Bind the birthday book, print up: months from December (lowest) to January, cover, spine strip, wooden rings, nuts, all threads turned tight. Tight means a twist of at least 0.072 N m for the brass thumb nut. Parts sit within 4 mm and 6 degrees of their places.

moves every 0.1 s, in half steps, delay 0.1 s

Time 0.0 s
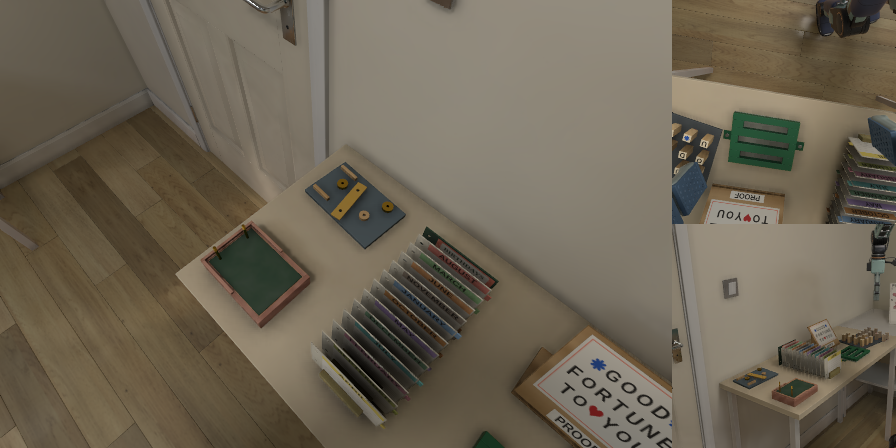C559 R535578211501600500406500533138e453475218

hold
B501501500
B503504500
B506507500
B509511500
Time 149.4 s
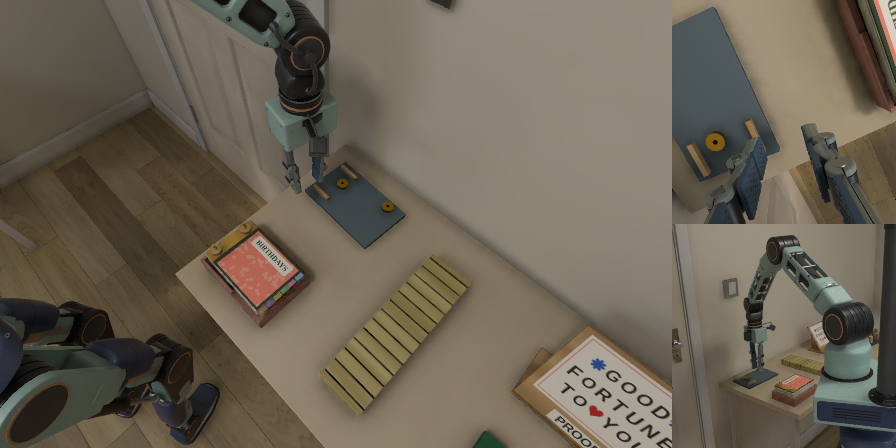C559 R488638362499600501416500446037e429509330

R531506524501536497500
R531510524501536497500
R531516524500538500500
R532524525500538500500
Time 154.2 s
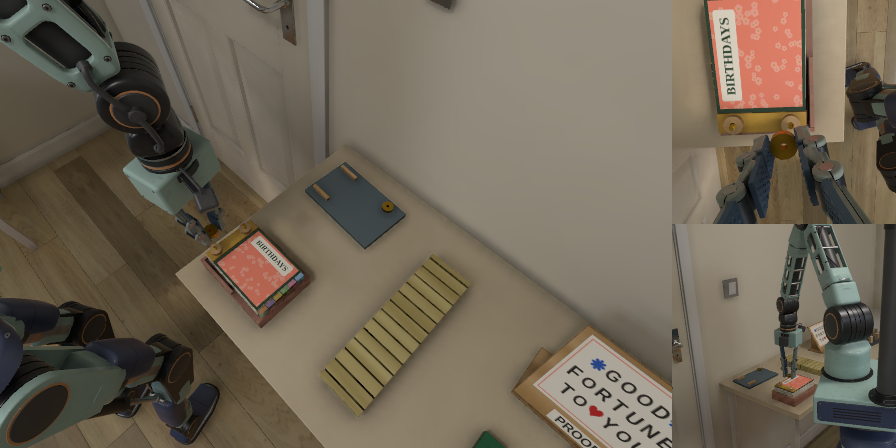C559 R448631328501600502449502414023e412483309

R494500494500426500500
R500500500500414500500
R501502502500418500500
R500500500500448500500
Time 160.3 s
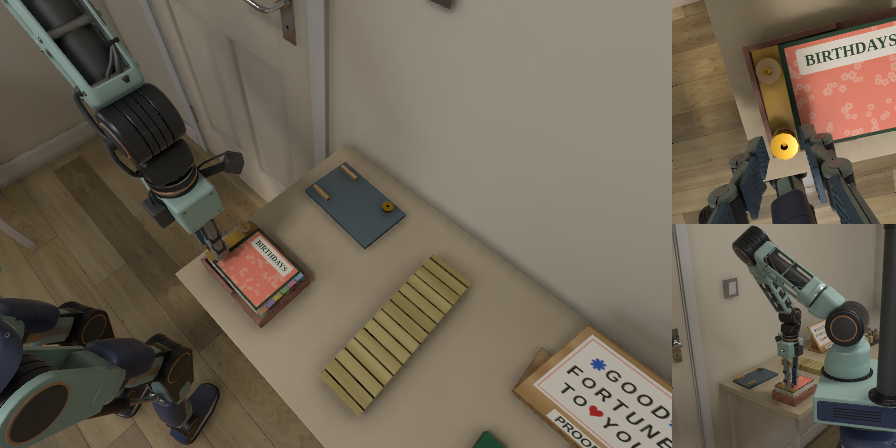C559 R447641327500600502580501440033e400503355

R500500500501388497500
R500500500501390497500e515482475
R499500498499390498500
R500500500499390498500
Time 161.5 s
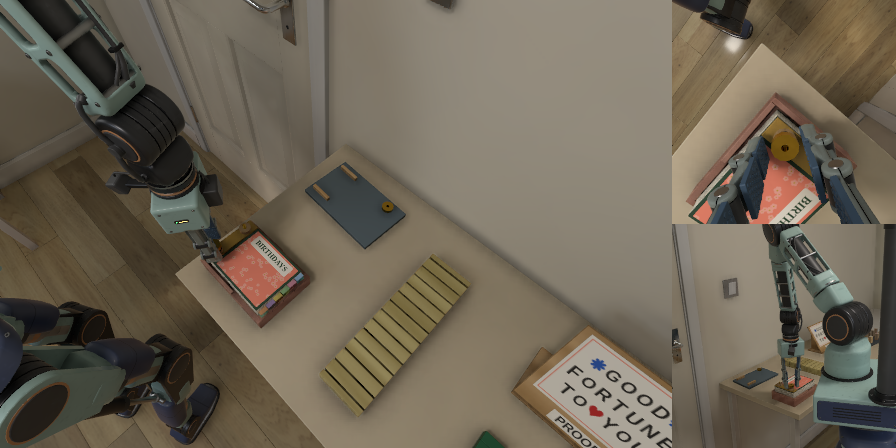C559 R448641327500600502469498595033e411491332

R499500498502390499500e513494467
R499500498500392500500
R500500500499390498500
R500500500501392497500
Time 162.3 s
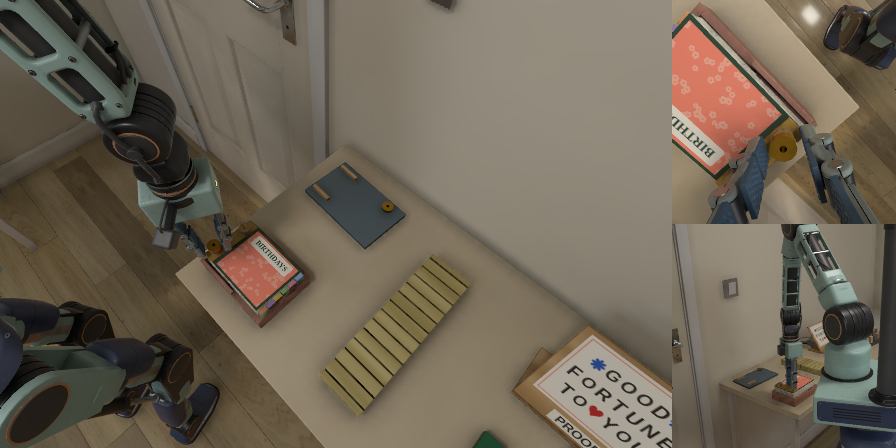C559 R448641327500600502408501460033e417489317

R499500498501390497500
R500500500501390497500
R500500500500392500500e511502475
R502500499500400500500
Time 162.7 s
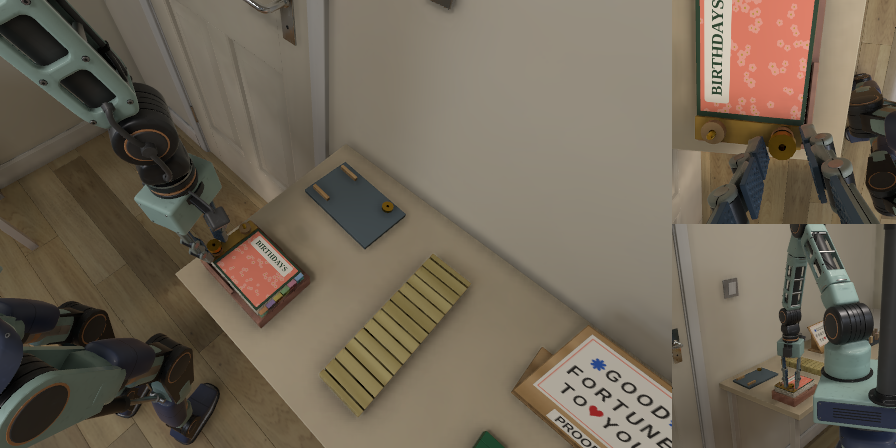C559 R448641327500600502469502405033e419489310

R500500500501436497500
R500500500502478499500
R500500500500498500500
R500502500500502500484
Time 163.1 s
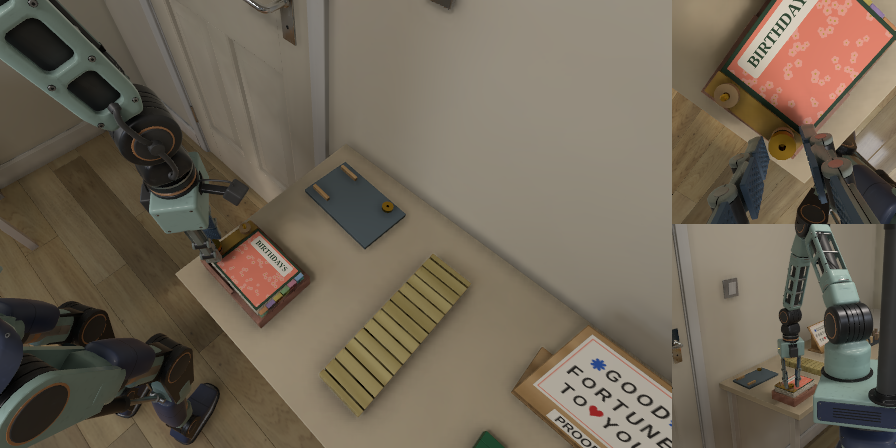C559 R448641327500600502517502401033e421489306

hold
hold
hold
hold
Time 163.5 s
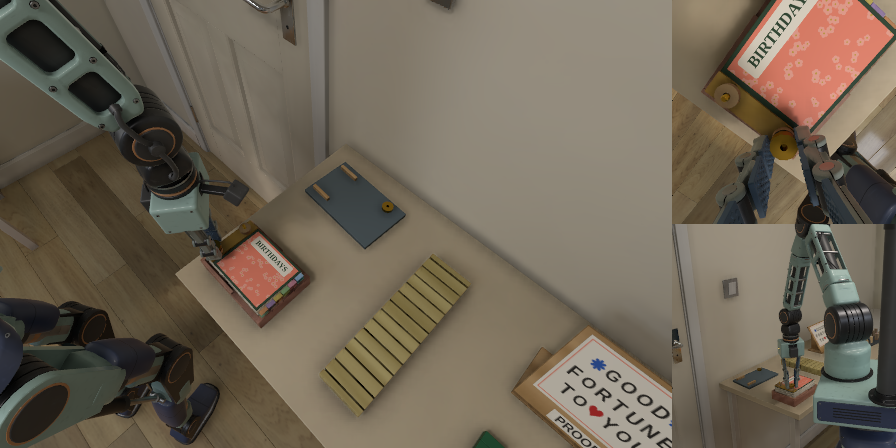C559 R448641327500600502516502401023e421489306

R500500500500500500492
R500500500500508500500
R500500500498546501500
R500498500499588503500
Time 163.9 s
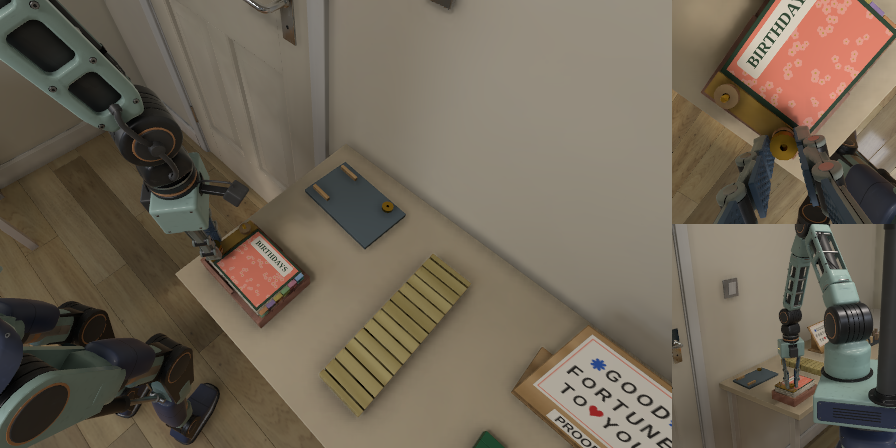C559 R448641327500600502514502401023e421489307

R500498500499606503500
R500500500499610503500
R500500500498608501500
R500500500498608501500
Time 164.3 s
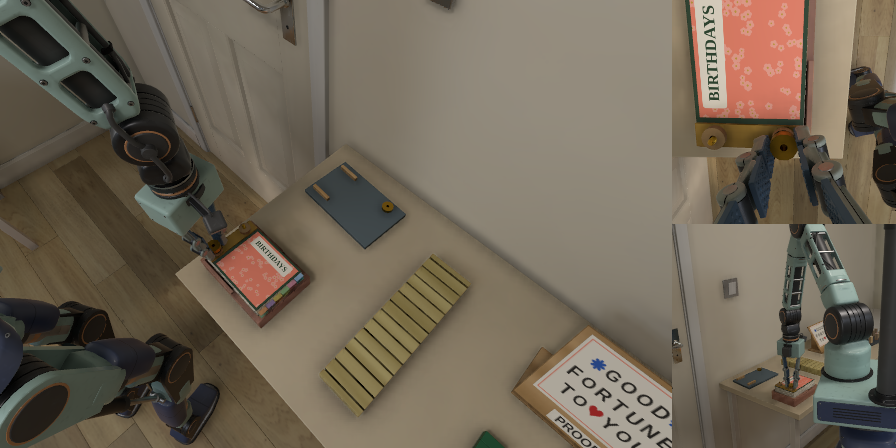C559 R448641327500600502443502418022e419489312

R500500500501610502500
R500500500501610502500e486502534
R500500500499608503500
R499500503499610503500
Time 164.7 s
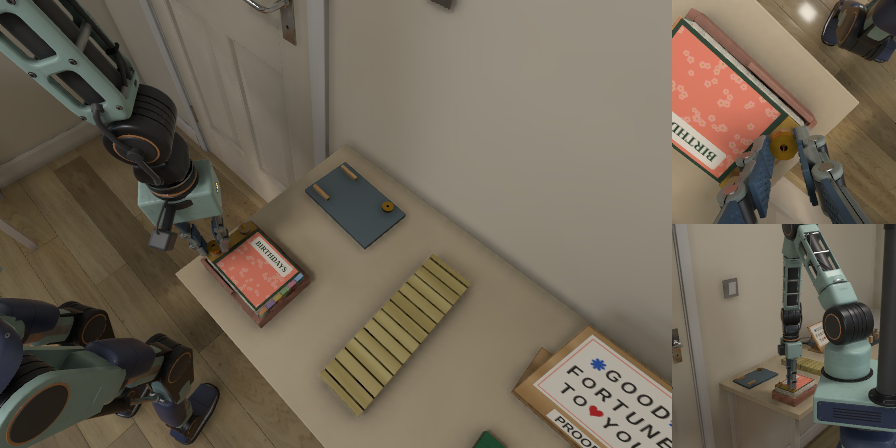C559 R448641326500600503401501486022e416489319

R498500501499610503500
R499498498499608503500
R500498500499608503500
R500500500499610503500
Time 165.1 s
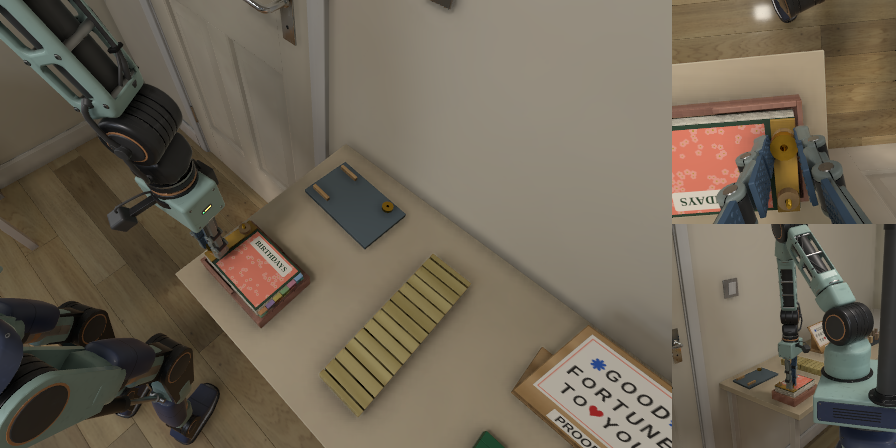C559 R448641327501600502423499564022e413490326

R498502501499610503500
R500500500501610502500
R500500500501608502500e483514541
R500500500501610502500
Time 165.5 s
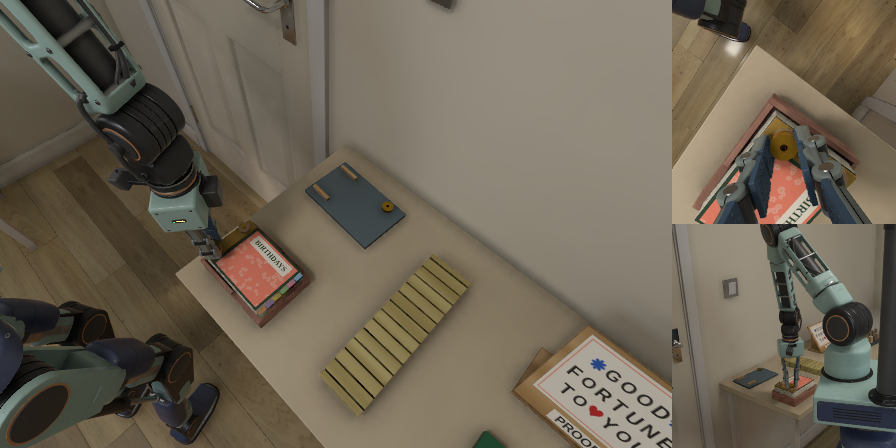C559 R448641327500600502497498600022e409492335

R501500502499610503500
R500500500499608503500
R500500500500610500500
R500500500500610500500
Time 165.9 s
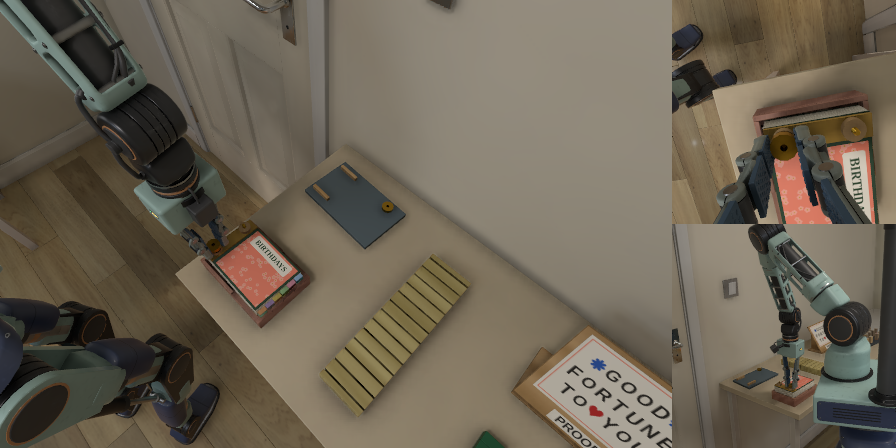C559 R448641327500600502572499570022e405496344

R500498500501610502500
R500500500499610503500
R500500500499610503500e483524534
R500500500499608503500
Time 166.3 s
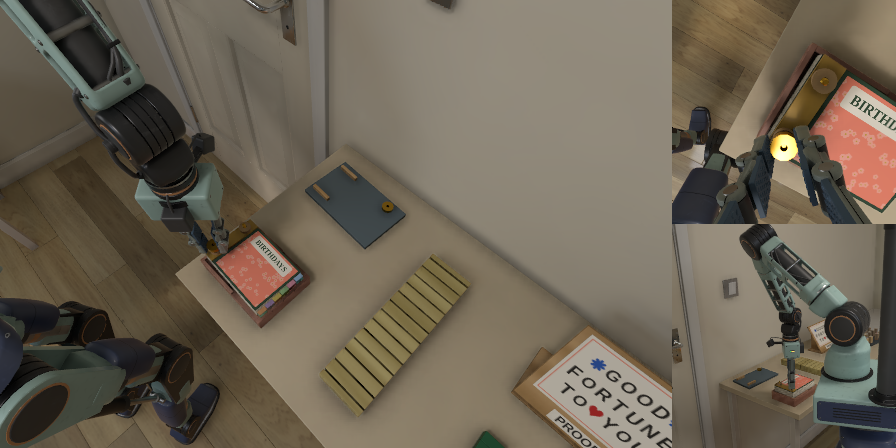C559 R448641327500600502600500492022e402500351

R500500500501608502500
R500500500500604500500
R500500500498564501500
R500500500498524501500
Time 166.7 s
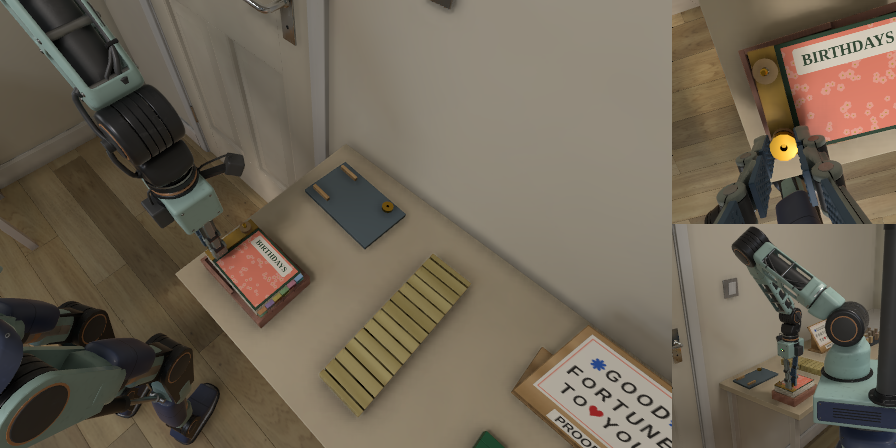C559 R448641327501600502564502423022e399504356

hold
hold
R500500500500498500510
hold
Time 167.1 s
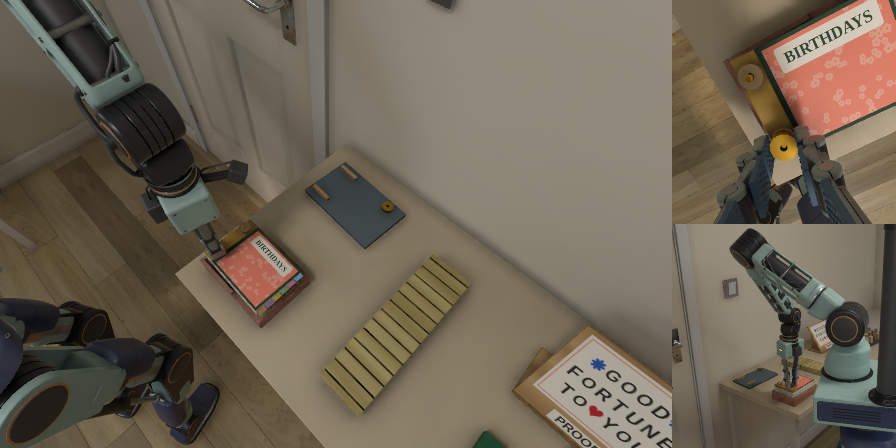C559 R448641327500600502555501417022e399505357

hold
hold
R499500498500492500500
R499500498502454499500e505494492
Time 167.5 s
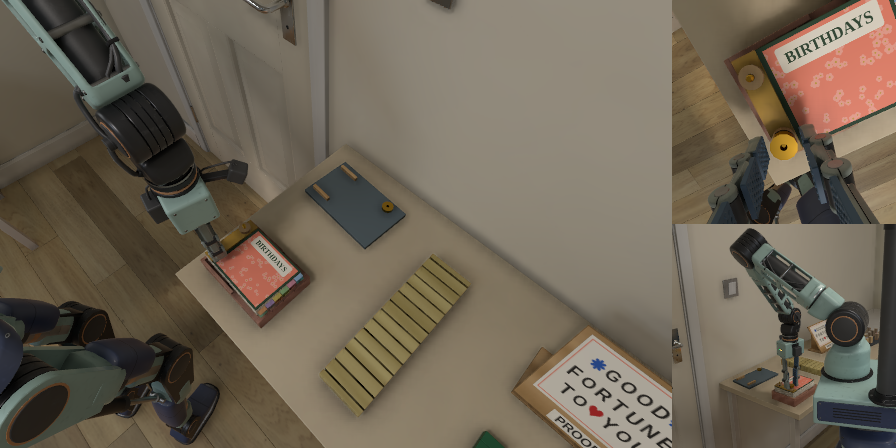C559 R448641327500600502556501417032e399505357

R500500500502412499500
R500500500499394498500
R500500500499392498500
R500500500502390499500
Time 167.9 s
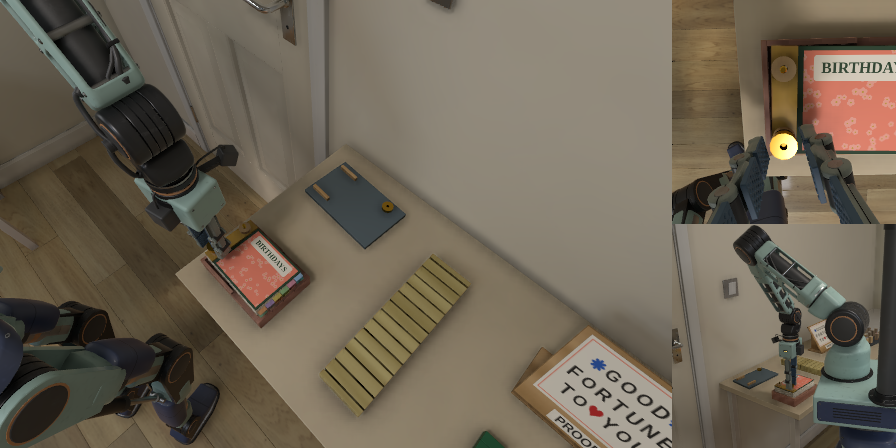C559 R448641327500600502591500459032e400503354

R500500500502390499500e516480472
R500500500501392497500
R498500501501392497500
R500500500501390497500
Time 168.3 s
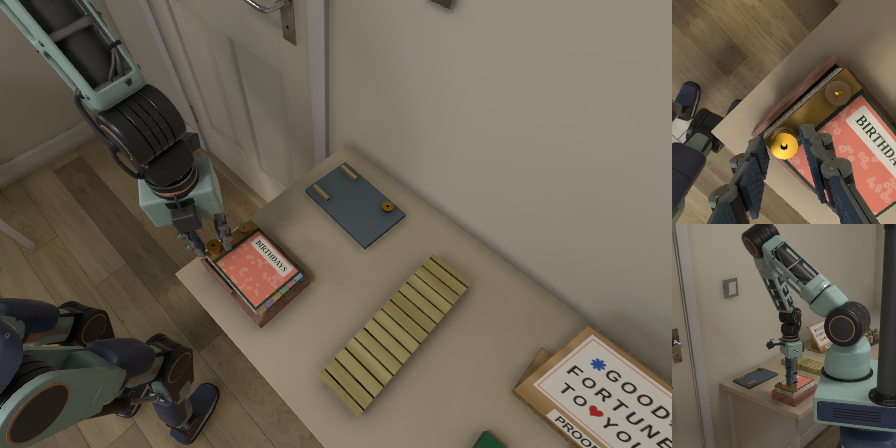C559 R448641327500600502587499549032e405497345

R500500500499390498500
R500500500499390498500
R500498500502390499500e517486466
R501500497502390499500
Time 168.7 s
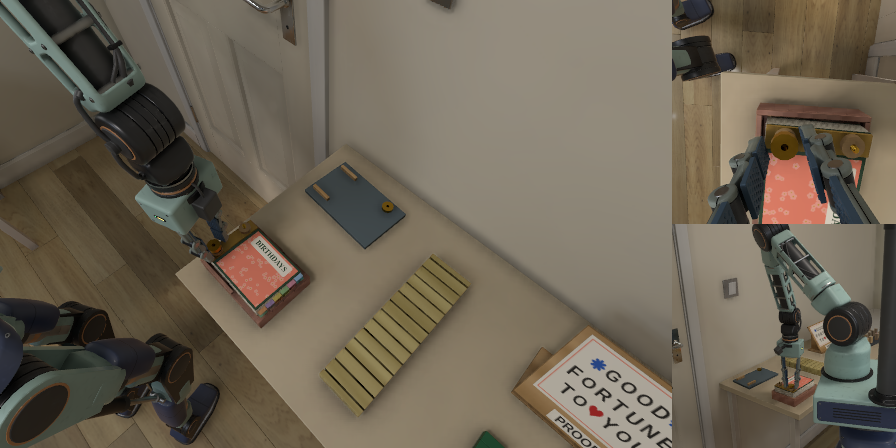C559 R448641327500600502532498595032e407494339

R500500500499390498500
R500500500499392498500
R500500500501390497500
R500500500502392499500
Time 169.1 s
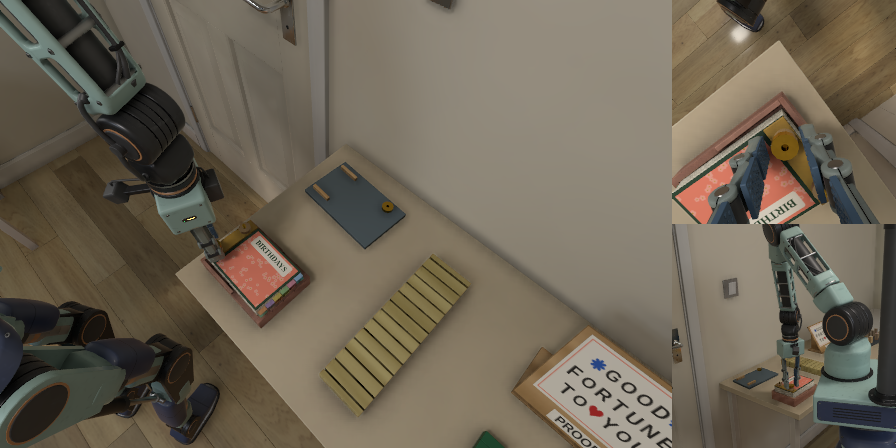C559 R448641327500600502450499587032e411491331

R499500498500392500500
R500500500501390497500
R500500500501390497500
R500500500501392497500
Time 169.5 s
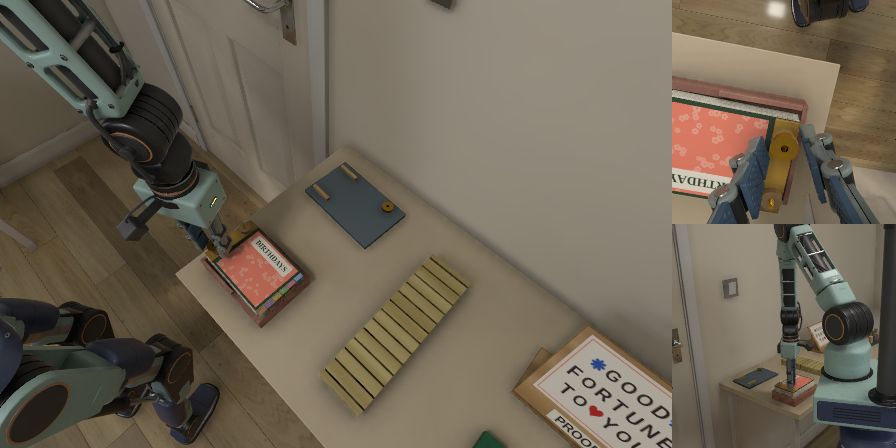C559 R448641327500600502402500521032e415490322

R500500500499390498500
R499500498499392498500e509500476
R500500500502390499500
R500500500502390499500
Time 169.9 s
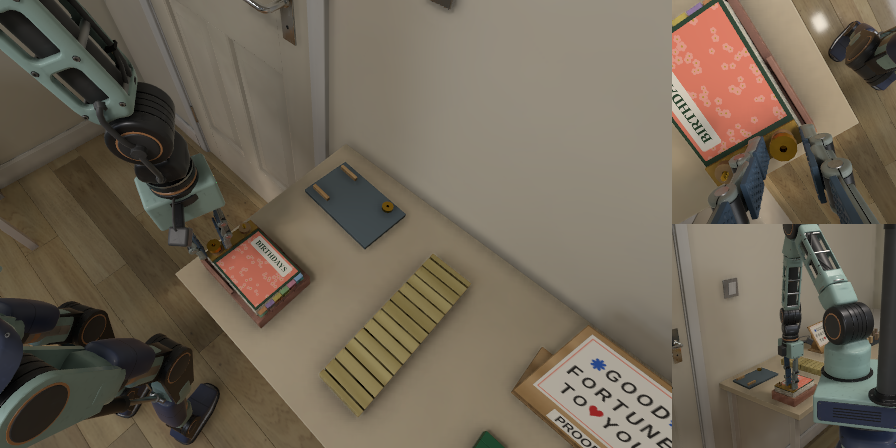C559 R448641327500600502418501442032e417489316

R502500499499390498500
R500500500499390498500
R500500500502400499500
R499500498502440499500
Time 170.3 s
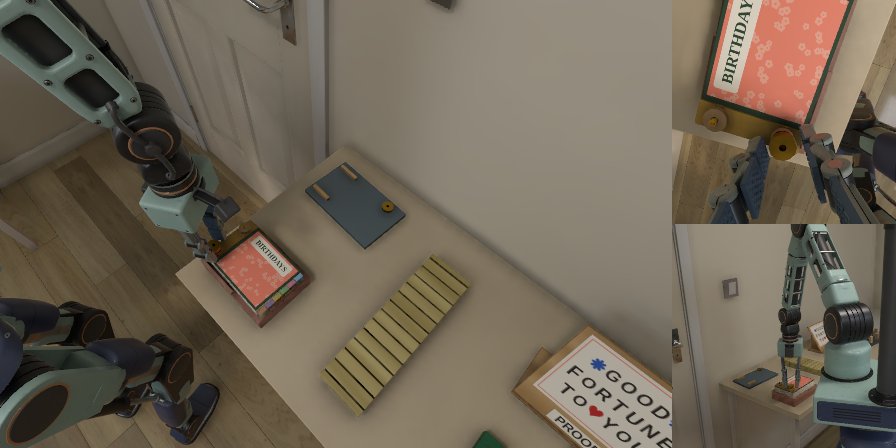C559 R448641327500600502489502401032e420489309

R499500498500478500500
hold
R500502500500502500484
hold
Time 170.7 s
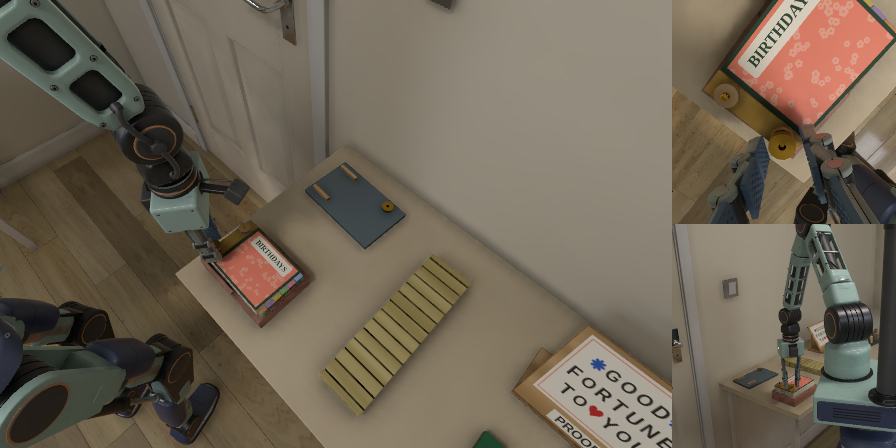C559 R448641327500600502517502402032e421489306

R500500500
hold
R500498500500508500500
R500498500500546500500
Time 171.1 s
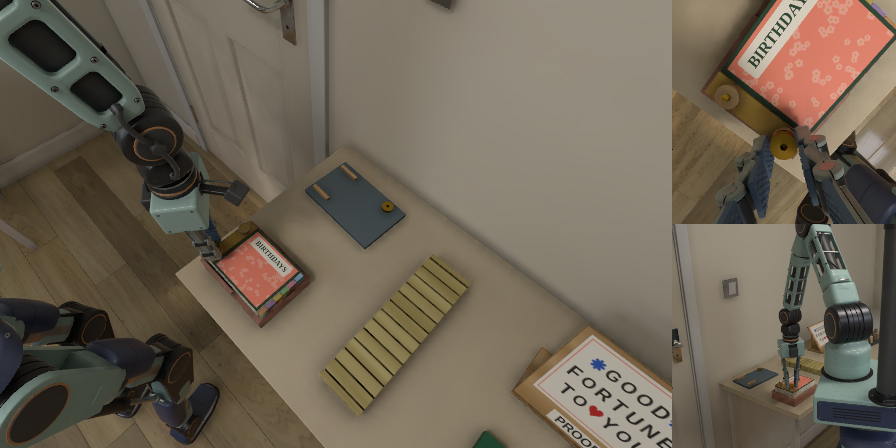C559 R448641327500600502516502401023e421490306

R500500500498588501490
R500500500499608503500
R501500502501610502500
R500500500499608503500e487500536
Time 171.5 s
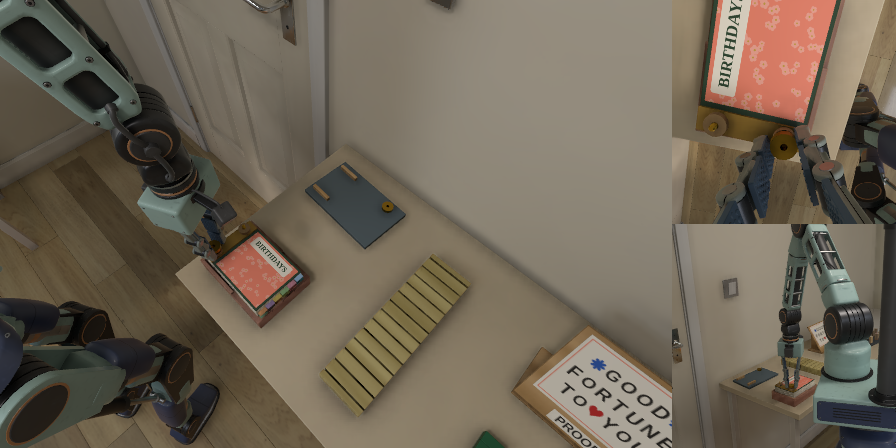C559 R448641327500600502461502408023e419489310

R498500501499608503500
R499500503499610503500
R499500498499608503500
R500500500499610503500
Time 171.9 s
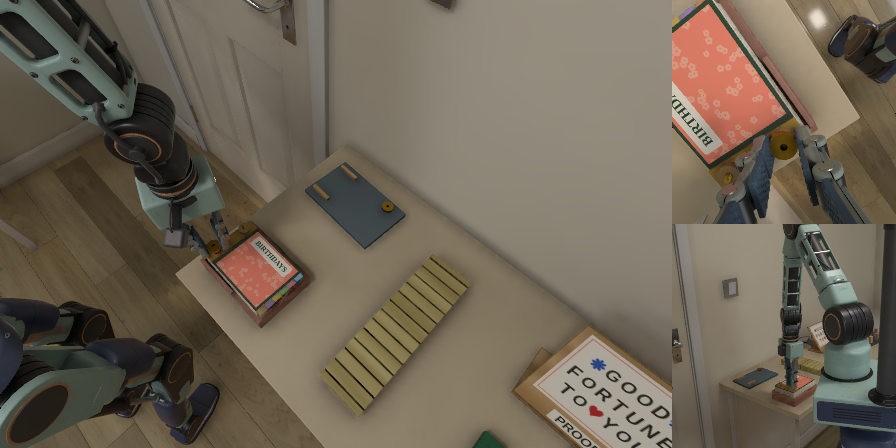C559 R448641327501600502406501466023e417489317

R498500501499608503500
R498500501500608504500
R498500501500610504500e488508538
R500500500500610504500
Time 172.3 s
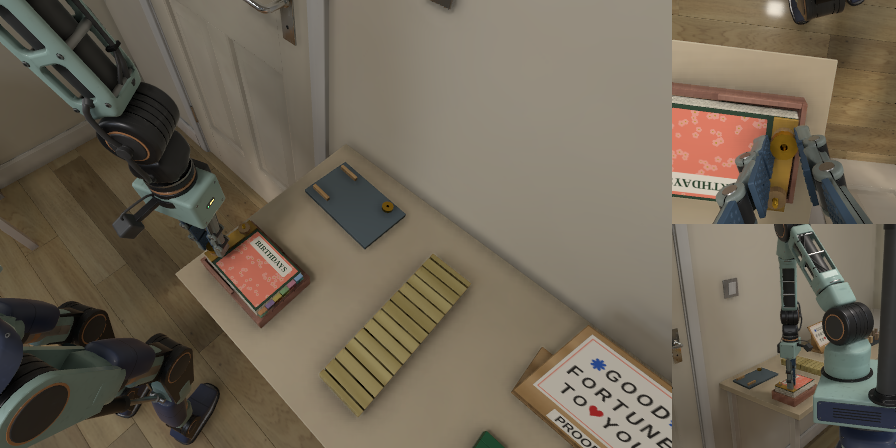C559 R448641327501600502412500547023e414490324

R500500500501610502500
R500502500501608502500e484512540
R500502500501608502500
R501500502501610502500
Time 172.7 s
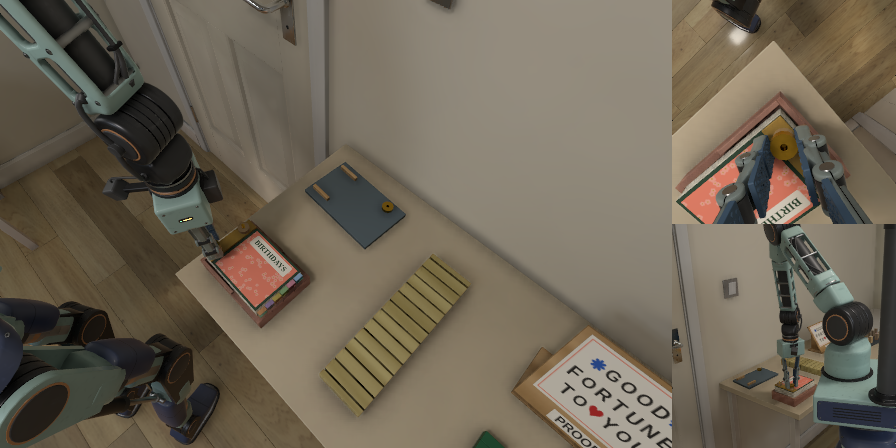C559 R447641326501600502476499597023e410492333

R500500500502610503500
R500500500501608502500
R500500500499608503500
R500500500499610503500
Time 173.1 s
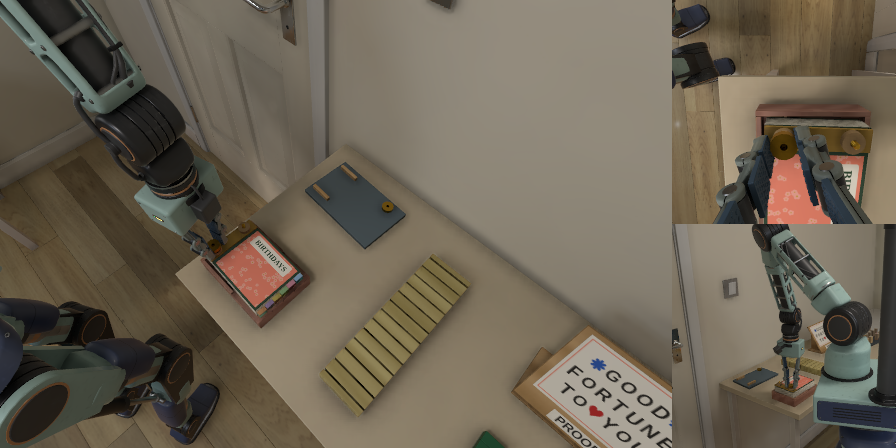C559 R448641327500600502556498583023e407495341

R500498500501610502500
R500498500500610500500e480520536
R500500500499610503500
R500500500499610503500
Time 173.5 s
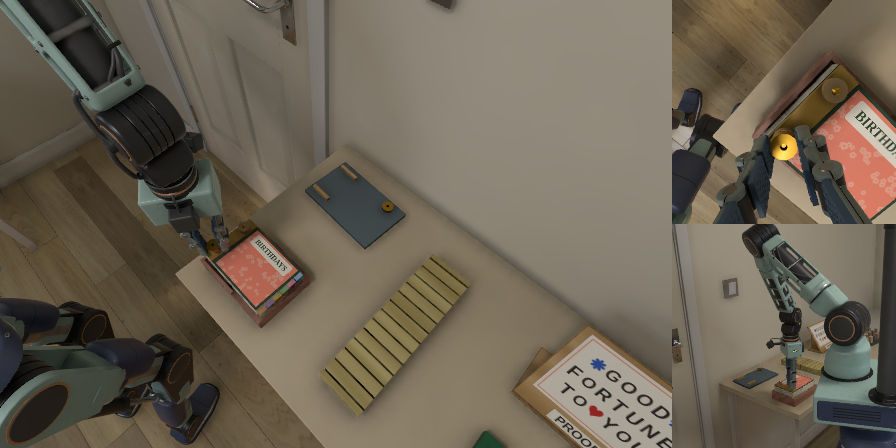C559 R448641327500600503599500514023e403499349

R500500500498610501500
R500500500498610501500
R500500500501604502500
R500500500500564500500
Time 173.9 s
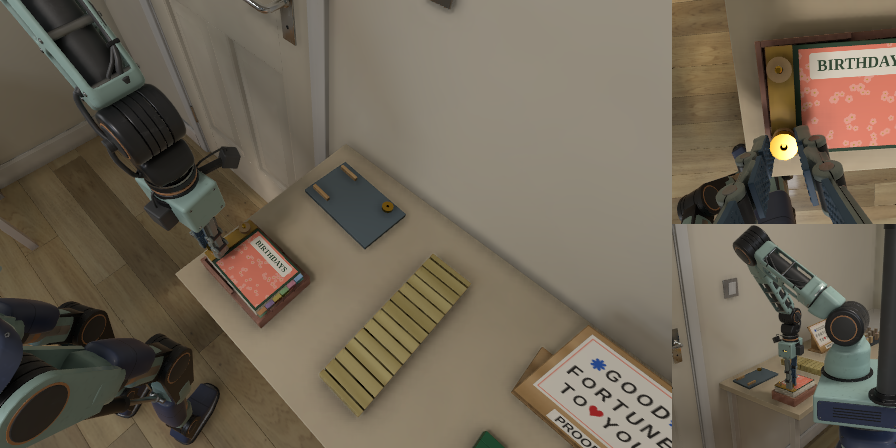C559 R448641327500600502577501436023e400504355

R500500500500522500500
hold
hold
R500498500500500500510
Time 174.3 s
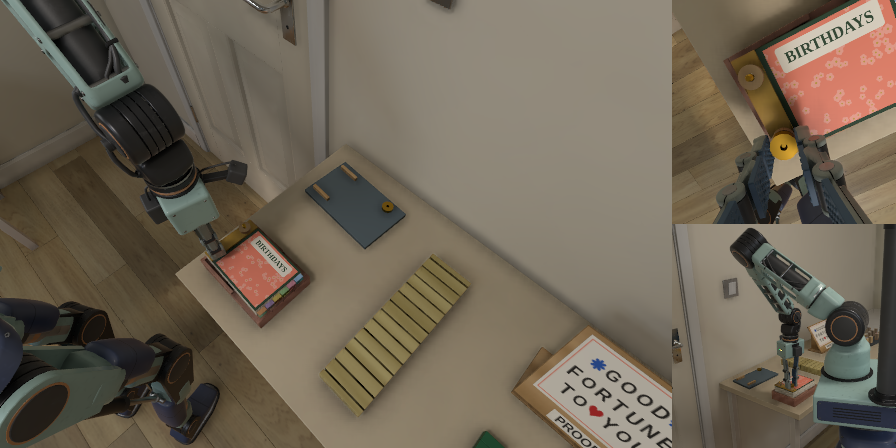C559 R448641327500600502555501417023e399505357

hold
hold
hold
R500500500500474500500e502500499
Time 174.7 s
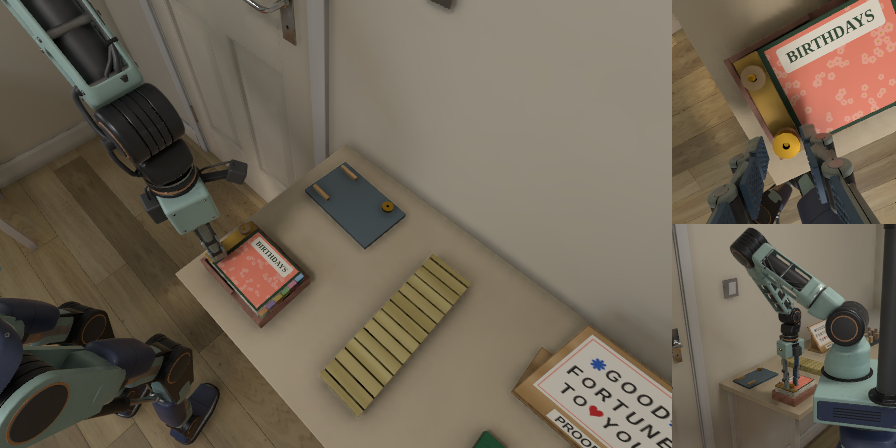C559 R448641327500600502555501417033e399505357

R500500500500430500500
R500502500502400499500
R500500500501392497500e512482474
R499500498501390497500
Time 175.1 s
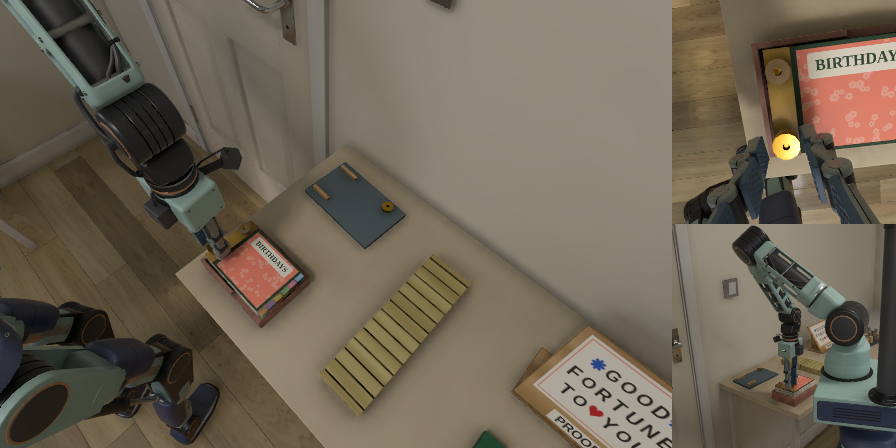C559 R448641327500600502586501449033e401503354

R499500498499390498500
R500500500499390498500
R501500502501388497500e515482470
R500500500502390499500
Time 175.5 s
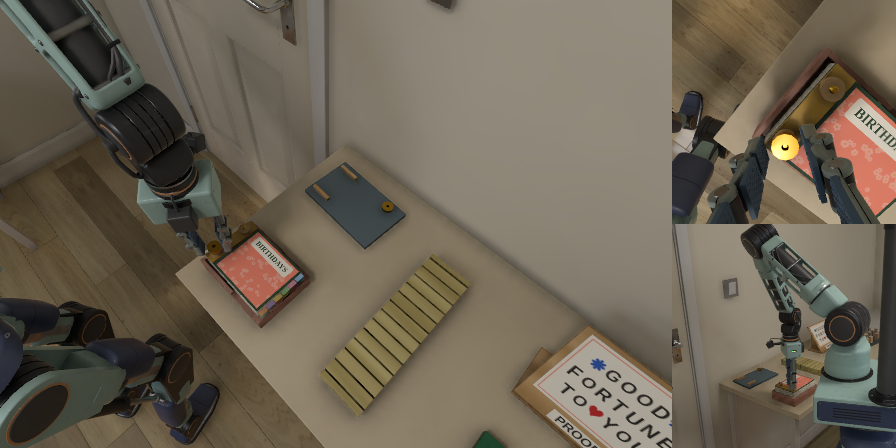C559 R448641327500600502595499530033e403498348

R499500498500390500500
R500500500501390497500
R500500500501390497500
R500500500499390498500
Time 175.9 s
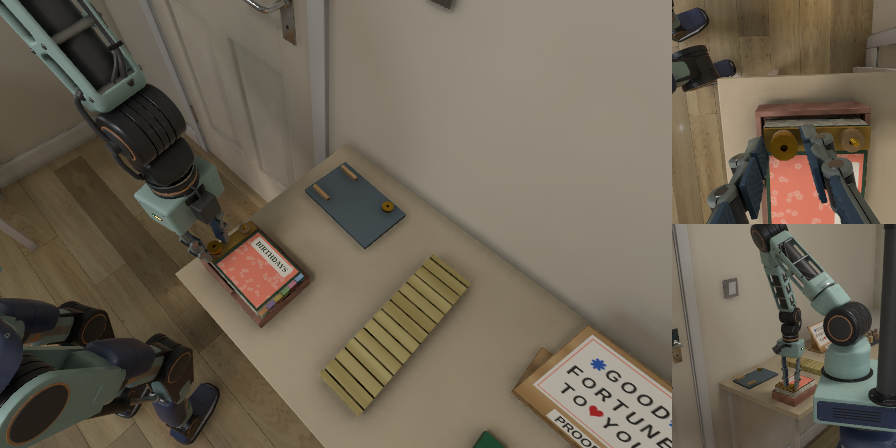C559 R448641327500600502542498591033e407494340

R500500500499392498500
R500500500502392499500
R499500498502392499500e516490465
R500500500501388497500
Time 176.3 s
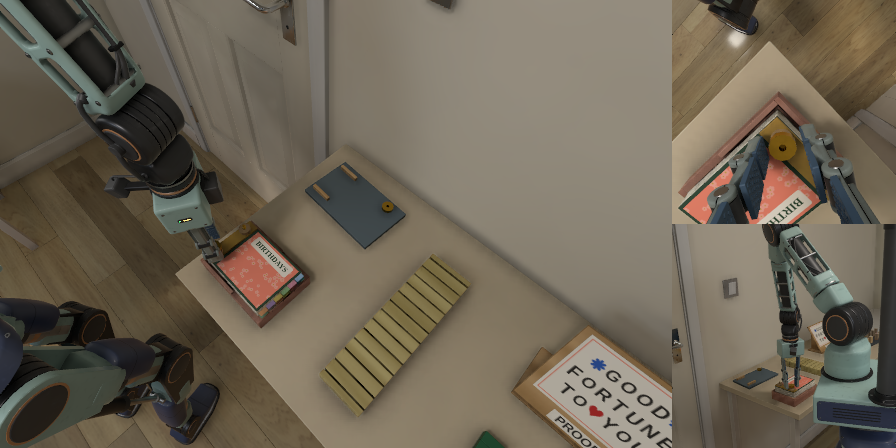C559 R448641327500600502461498592033e411491331

R498500501499388498500
R500500500499390498500
R502500499501390497500
R500500500502392499500
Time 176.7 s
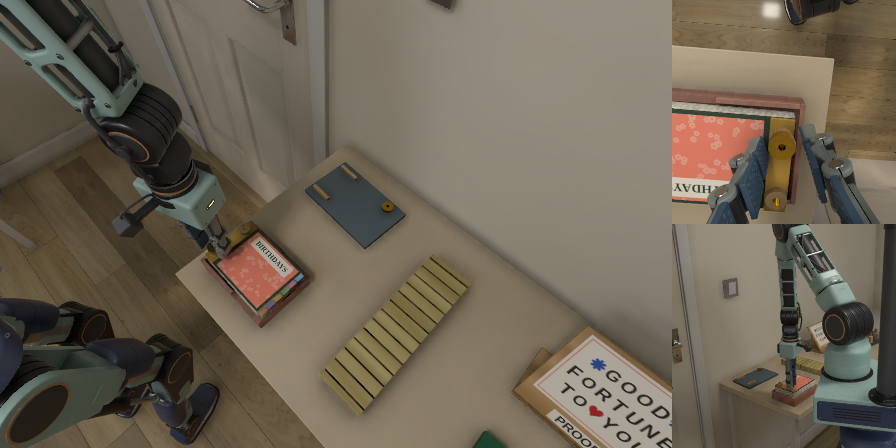C559 R448641327500600502405500532033e414490324

R500500500500392500500
R500500500499392498500
R500500500501392497500
R499500498501390497500
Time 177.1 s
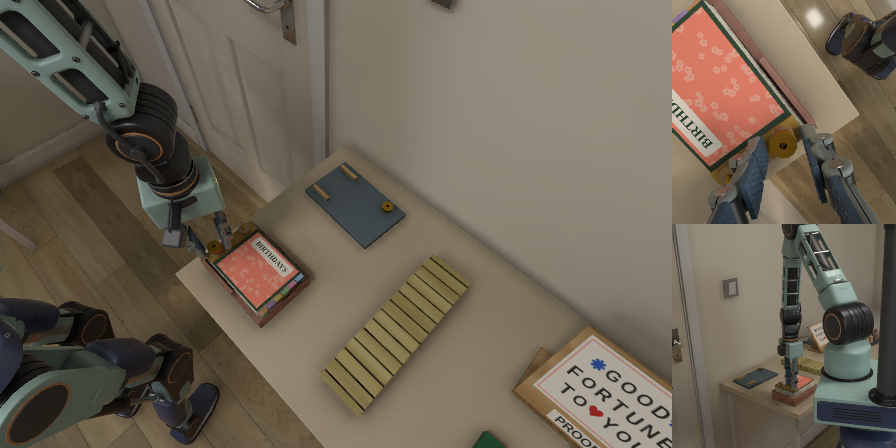C559 R448641327500600502413501451033e417489316

R499500498499392498500e511500475
R500500500500390500500
R500500500502392499500
R502500499502418499500
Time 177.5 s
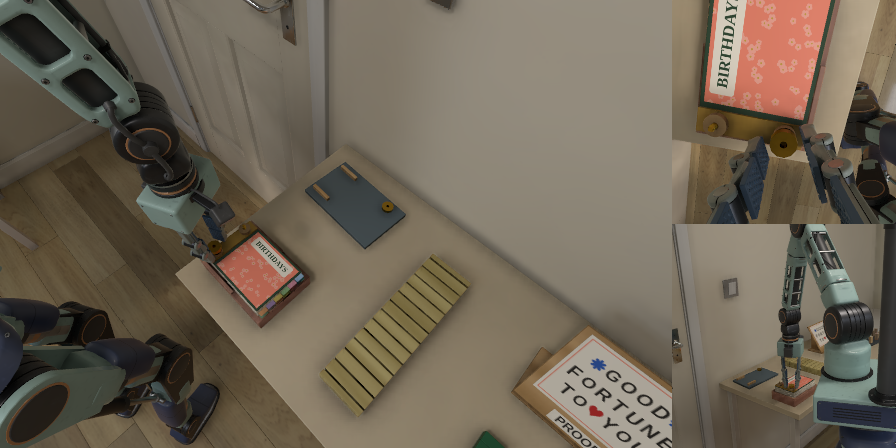C559 R448641327500600502479502402033e420489310

R500500500500460500500
hold
hold
R500500500500502500483
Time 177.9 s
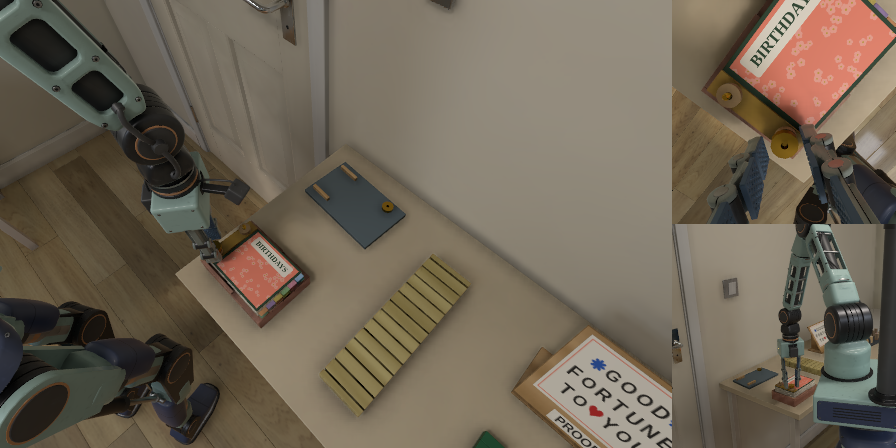C559 R448641327500600502518502402033e421489306

hold
hold
hold
hold
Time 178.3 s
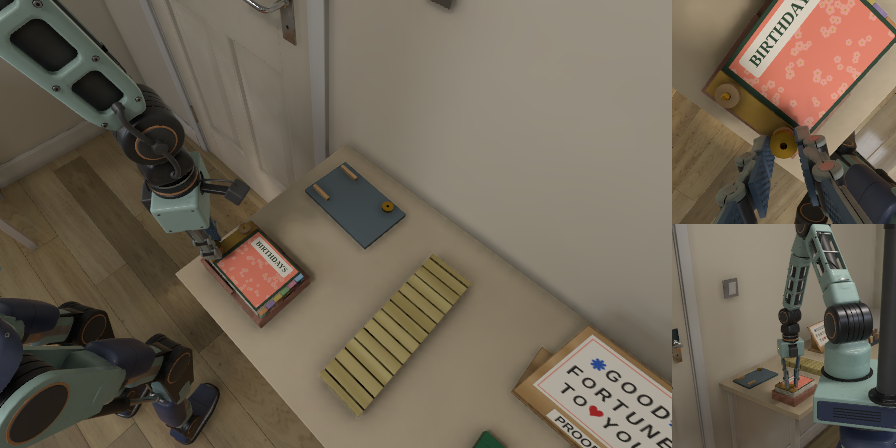C559 R448641327500600502517502401023e421489306

hold
R500500500500526500492
R500500500500570500500
R500500500500600500500
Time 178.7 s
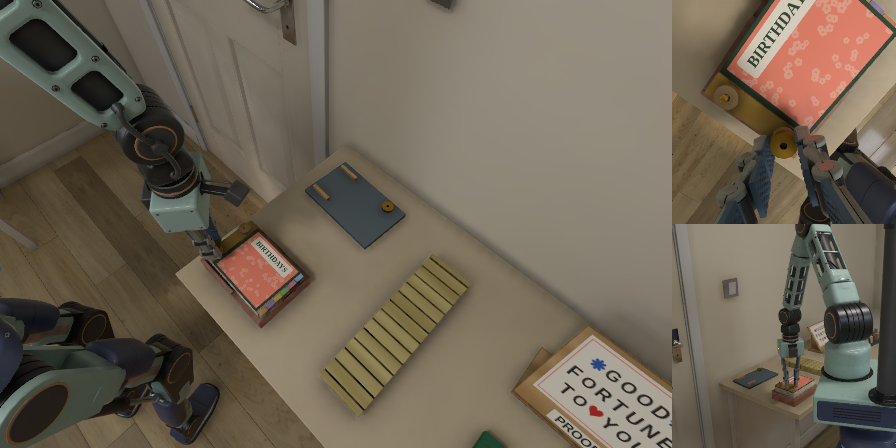C559 R448641327500600502509502400022e421489307

R500500500499608503500
R500500500499610503500e487500536
R500500500499610503504
R498500501499608503500
